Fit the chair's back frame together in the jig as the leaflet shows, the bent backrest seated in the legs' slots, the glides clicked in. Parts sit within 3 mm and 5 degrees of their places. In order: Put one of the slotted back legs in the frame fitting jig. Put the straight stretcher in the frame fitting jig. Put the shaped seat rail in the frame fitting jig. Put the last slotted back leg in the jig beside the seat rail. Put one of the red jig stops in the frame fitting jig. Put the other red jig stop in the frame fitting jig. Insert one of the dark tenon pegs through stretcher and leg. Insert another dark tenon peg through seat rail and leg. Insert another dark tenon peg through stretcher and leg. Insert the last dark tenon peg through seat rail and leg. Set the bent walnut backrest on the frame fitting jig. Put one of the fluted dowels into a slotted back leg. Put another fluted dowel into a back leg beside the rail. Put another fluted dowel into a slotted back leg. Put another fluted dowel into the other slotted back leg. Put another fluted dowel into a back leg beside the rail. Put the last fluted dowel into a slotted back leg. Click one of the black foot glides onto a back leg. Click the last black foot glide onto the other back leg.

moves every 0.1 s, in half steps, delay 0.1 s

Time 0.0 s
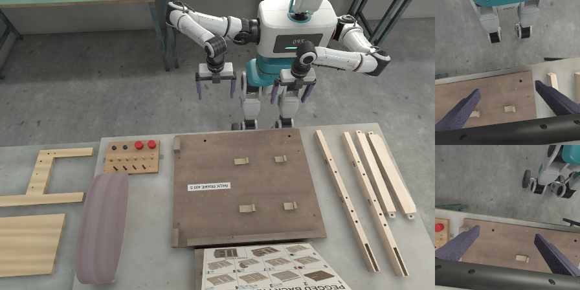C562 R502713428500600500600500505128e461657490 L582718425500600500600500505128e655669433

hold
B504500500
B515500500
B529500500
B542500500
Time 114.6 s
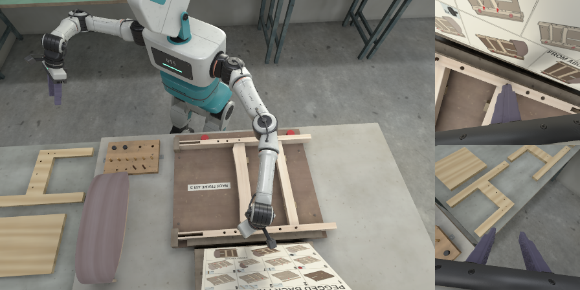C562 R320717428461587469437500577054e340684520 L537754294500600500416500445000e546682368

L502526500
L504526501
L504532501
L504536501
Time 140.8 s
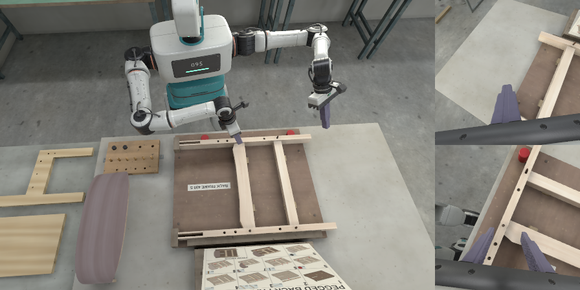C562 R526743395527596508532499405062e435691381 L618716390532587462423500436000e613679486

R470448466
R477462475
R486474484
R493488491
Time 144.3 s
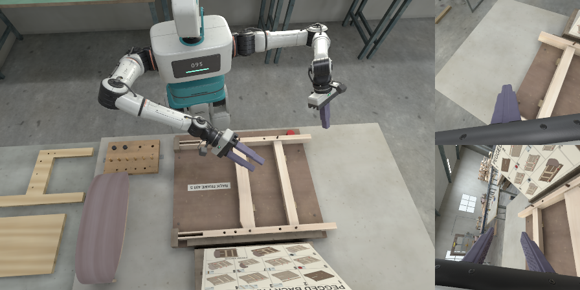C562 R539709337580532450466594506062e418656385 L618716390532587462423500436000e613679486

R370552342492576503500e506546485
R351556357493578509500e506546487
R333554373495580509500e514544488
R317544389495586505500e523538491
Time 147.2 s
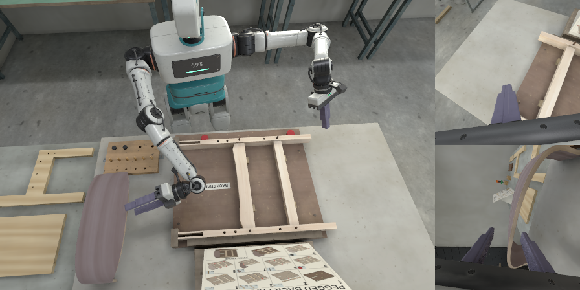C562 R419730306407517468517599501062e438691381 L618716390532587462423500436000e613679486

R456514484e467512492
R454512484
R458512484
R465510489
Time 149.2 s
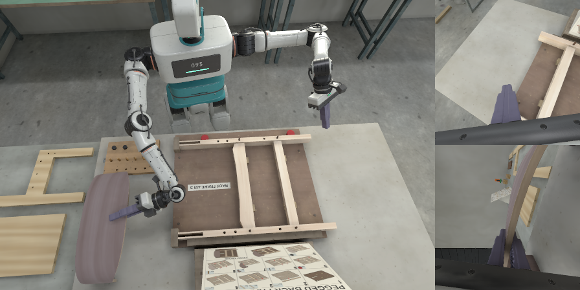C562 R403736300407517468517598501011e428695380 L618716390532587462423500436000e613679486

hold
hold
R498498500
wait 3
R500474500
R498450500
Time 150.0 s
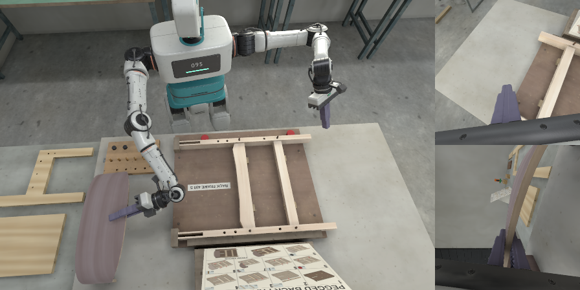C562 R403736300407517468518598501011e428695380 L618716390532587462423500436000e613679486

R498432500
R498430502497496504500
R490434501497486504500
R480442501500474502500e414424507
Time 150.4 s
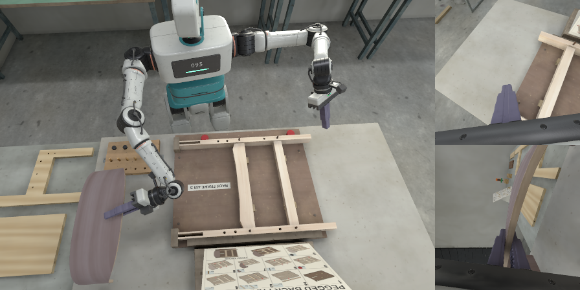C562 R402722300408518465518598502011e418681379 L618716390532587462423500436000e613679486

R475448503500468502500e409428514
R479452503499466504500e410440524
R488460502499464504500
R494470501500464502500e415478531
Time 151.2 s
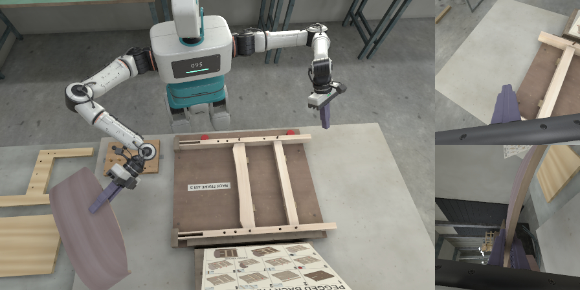C562 R398708300440519423515598512011e380668391 L618716390532587462423500436000e613679486

R527480506498462502500e442506543
R533480506498464502500e442518543
R537482511496466503500
R539484511496464503500
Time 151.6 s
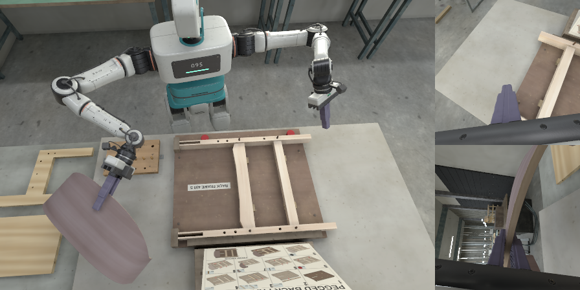C562 R404704301466518408511598515011e366671401 L618716390532587462423500436000e613679486

R545484514498462502500
R546486516498462502500
R550486519498462502500
R552488521498464502500
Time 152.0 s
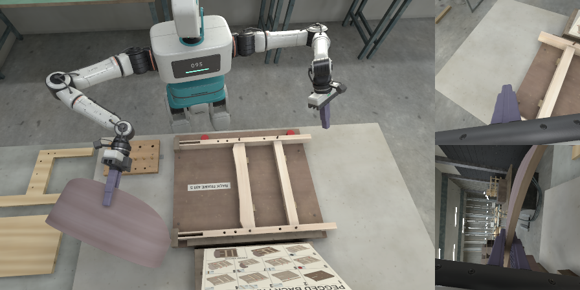C562 R415701305498518402505598517011e354676414 L618716390532587462423500436000e613679486

R553490525496464499500
R555490527496462499500
R553492529498462502500
R552492531498464502500
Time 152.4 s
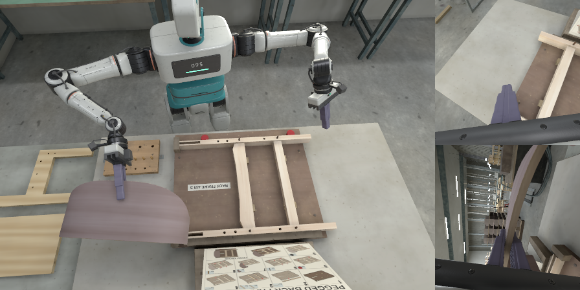C562 R427700310528518406499598518011e349679421 L618716390532587462423500436000e613679486

R554496533498462500500
R552496535498462500500
R550496537498462500500
R549494539498464500500
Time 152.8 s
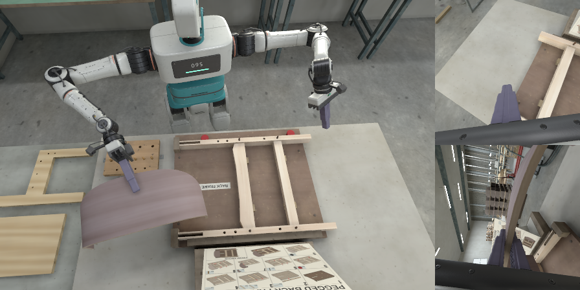C562 R438700316553518417494598518011e348680424 L618716390532587462423500436000e613679486

R547492541496464499500
R541490540494464497500e506466497
R535492541494462497500e507480493
R533498543498462500500e508498487
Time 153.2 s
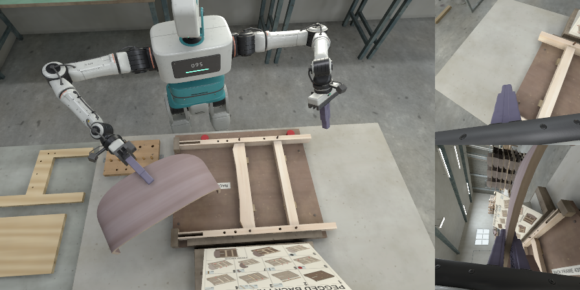C562 R449700326577517439490598514011e350672422 L618716390532587462423500436000e613679486

R531502542498464500500e508508483
R529500540496464497500e509516479
R523504537496464497500e514516472
R518508535498464498500e519516464
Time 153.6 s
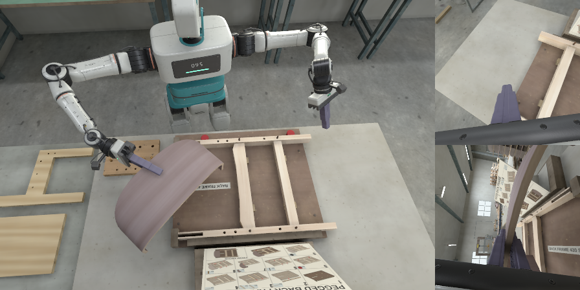C562 R456701334592518465485598510011e352673417 L618716390532587462423500436000e613679486

R514508530498464498500e521516462
R510510528499464496500e528520453
R505512525499464496500e535512450
R499518522498464498500e541508447
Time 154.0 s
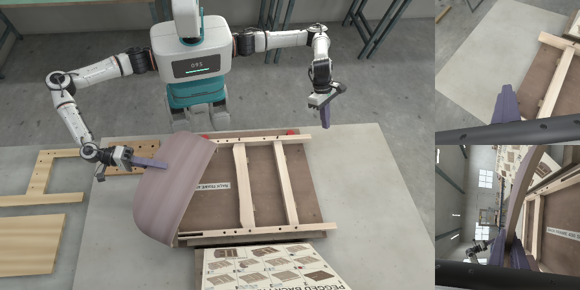C562 R458705341598517495483598506011e359676407 L618716390532587462423500436000e613679486

R494524517498464498500e550512440
R490534513498466498500e559518437
R491530507498472498500e555522447 Le502498500
R494522503498480498500e541522461
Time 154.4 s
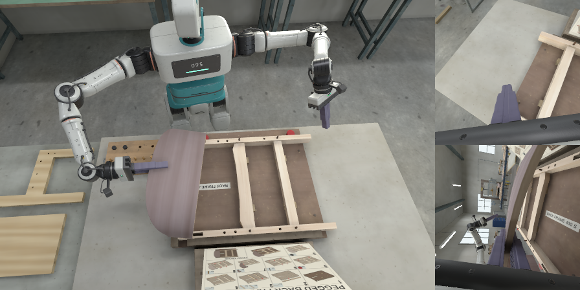C562 R457711344596517521482598501011e368677398 L618716390532587462423500436000e613680486

R496510503498490498500e525514475
Re507506491
hold
hold
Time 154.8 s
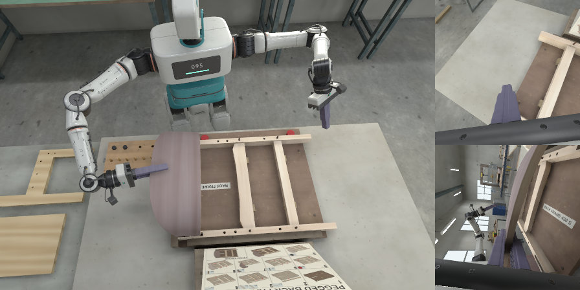C562 R456715344594518531482598499011e374680393 L618716390532587462423500436000e613680486

R500498502501500496500
hold
R500498500501498496500
R500504502503496496500
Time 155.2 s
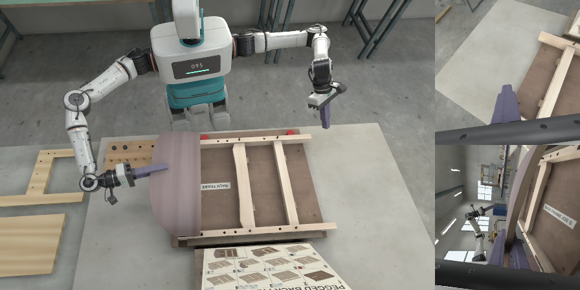C562 R456714345594517531483598498011e374680393 L618716390532587462423500436000e613680486

R500510502503496496500
R500514500503498496500e507520493
R500514500e503520496
R502514502e500516498
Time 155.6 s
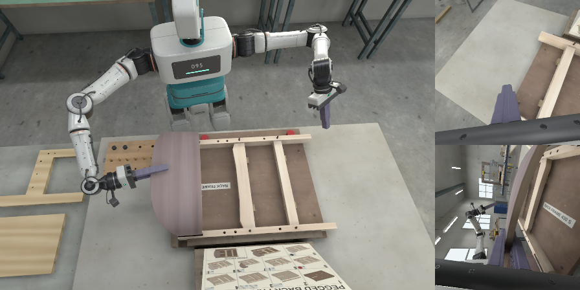C562 R456717344593516533483599499011e376682391 L618716390532587462423500436000e613680486

R504512501e502510498
R508506501e502508498
R508500501e502504500
R506496503502498498500e504502499
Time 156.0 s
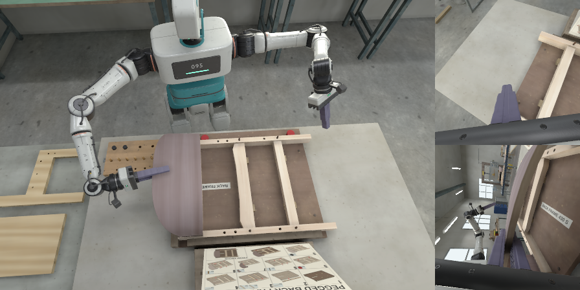C562 R457720344593516533483599499011e376685391 L618716390532587462423500436000e613680486

Re504504499
hold
hold
hold
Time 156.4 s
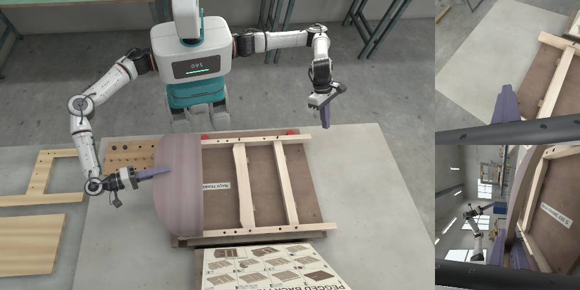C562 R457720344593517532482598500011e376684391 L618716390532587462423500436000e613680486

hold
R503496504
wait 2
R501506504
R499516504
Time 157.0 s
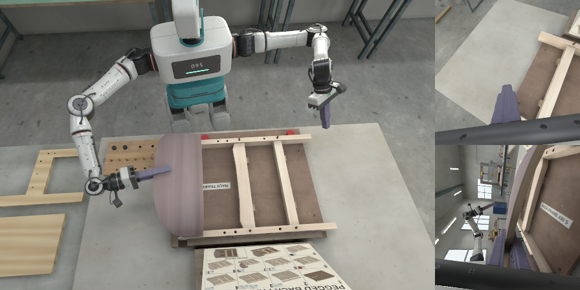C562 R458720345593517532482598500011e376684391 L618716390532587462423500436000e613680486

R499522504
R499522504
R500522502
R500520502
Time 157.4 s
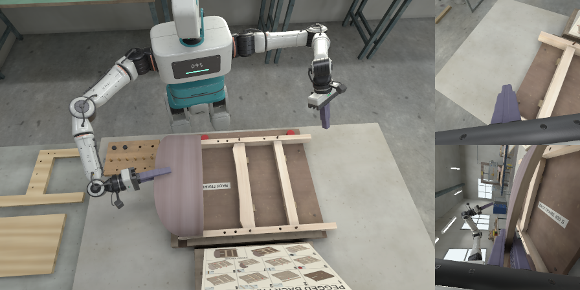C562 R457726345593516533483599499011e377688390 L618716390532587462423500436000e613680486

R502510502
hold
hold
R498502500
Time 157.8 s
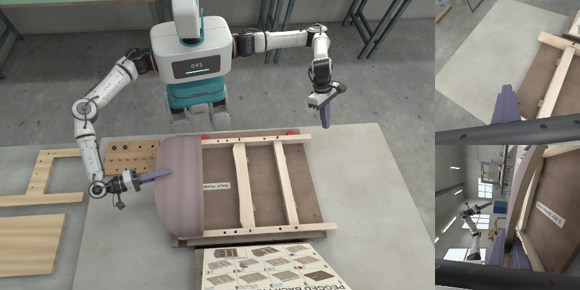C562 R457727345593516533483599500011e377689390 L618716390532587462423500436000e613680486

R496502499
R496502499
hold
hold
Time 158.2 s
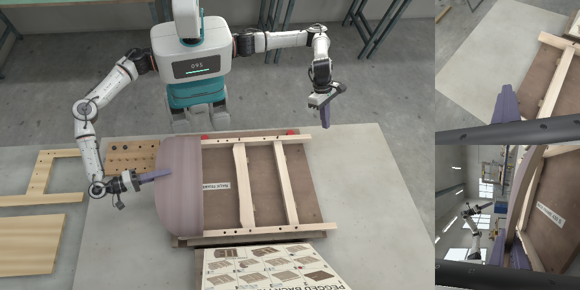C562 R457727345593515533484599500011e377689390 L618716390532587462423500436000e613680486

hold
R500500500502498500500
R502498500
R504496503
R504496503
R504498503502496498500
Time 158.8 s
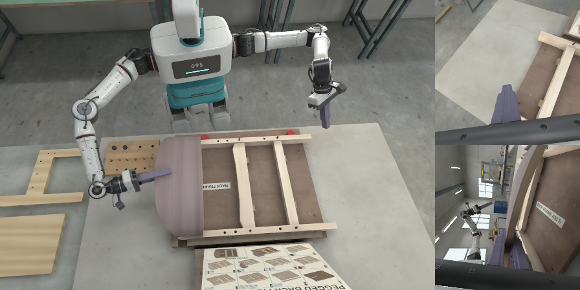C562 R457727345593516533483599500011e377689390 L618716390532587462423500436000e613680486

R502500502
hold
hold
R502498502503498496500
R502498502500500500530
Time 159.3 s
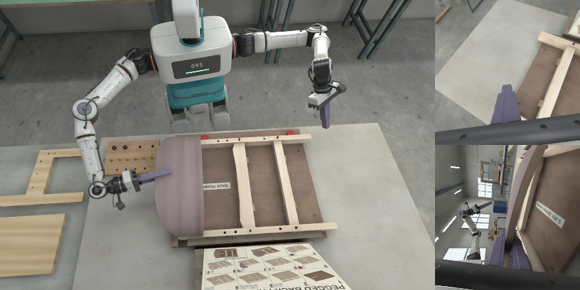C562 R457727345593516533483599499011e378689390 L618716390532587462423500436000e613680486

hold
hold
hold
hold
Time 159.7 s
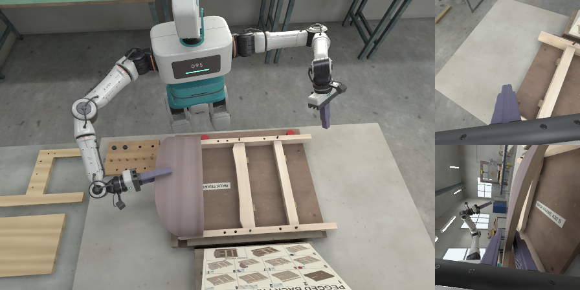C562 R457727345593517533483598499036e377688390 L618716390532587462423500436000e613680486

hold
R496498499
R479494493
R460488485
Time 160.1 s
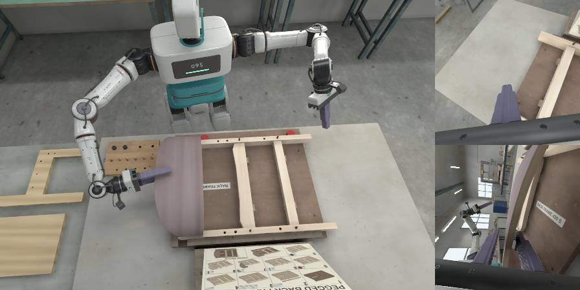C562 R456726344593516534483599499041e377689390 L618716390532587462423500436000e613680486

R448486481
R444484480
R442480480
R446470483
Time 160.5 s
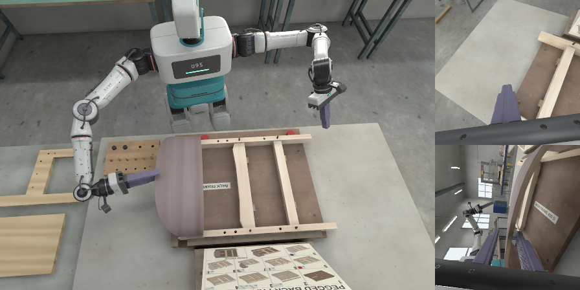C562 R445723341593516533483599499041e378689390 L618716390532587462423500436000e613680486

R464438501e487470506 Le500502500
R481412524498498500500e458442529
R486424561494496501500
R486454589490492503485
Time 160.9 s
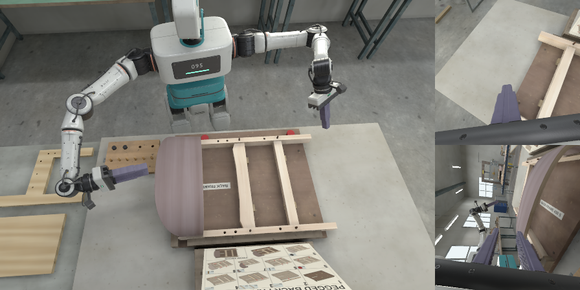C562 R438709343593517534483598498041e375683392 L618716390532587462423500436000e613680486

R484478605479484505500
R484494609469476508500
R485504599464472509500
R485510585464470511500e470490542
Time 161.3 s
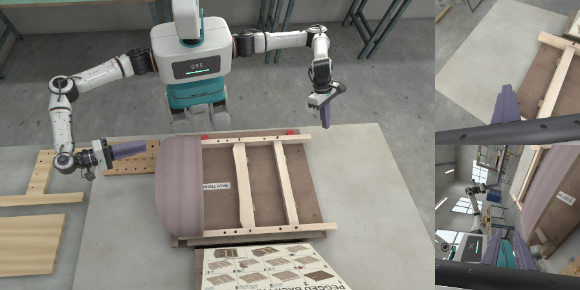C562 R434705368585530543479594474026e356678411 L618716390532587462423500436000e613680486

R485514571462470511500
R486516563462470509500
R487518555464470509500
R486520549464472509500
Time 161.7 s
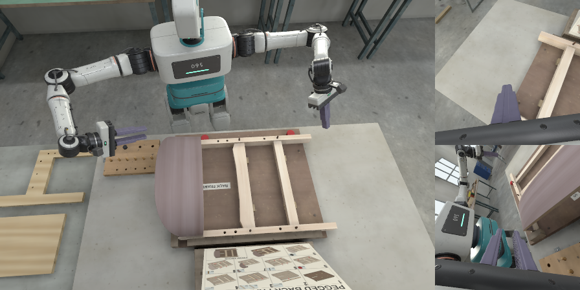C562 R432708381574547548481583448026e352677417 L618716390532587462423500436000e613680486

R486522545462472509500
R487526541464472511500
R487528535464472511500
R488530529464472509500
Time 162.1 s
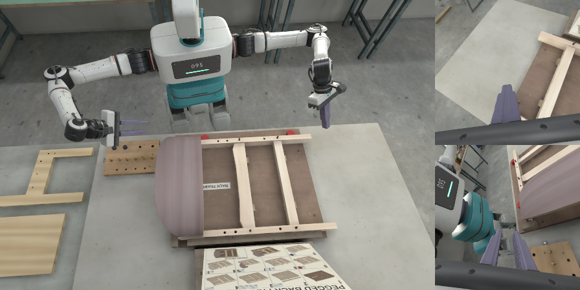C562 R429713390559566546488564424026e349678422 L618716390532587462423500436000e613680486

R489534523464472509500
R489540519464472509500
R490544515464472509500
R489550509464472509500
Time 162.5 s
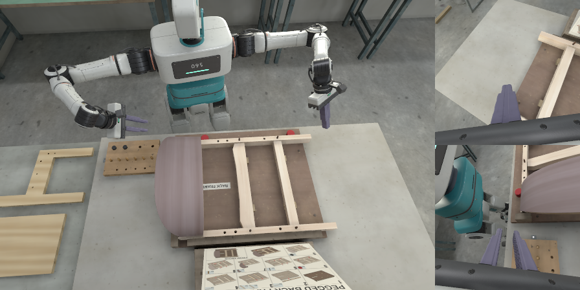C562 R426723396543583535505536407026e347680426 L618716390532587462423500436000e613680486

R490560499462472509500
R491572489464472509500
R493590475466476510500
R495602461469478508500
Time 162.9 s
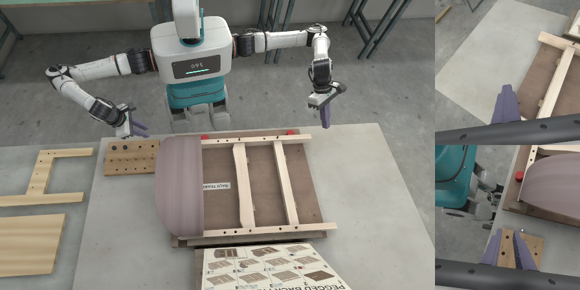C562 R424736394532593520521514403026e346682428 L618716390532587462423500436000e613680486

R498602453477484505500e510496483
R501592450487490504500
R502570458492496503500
R502548472
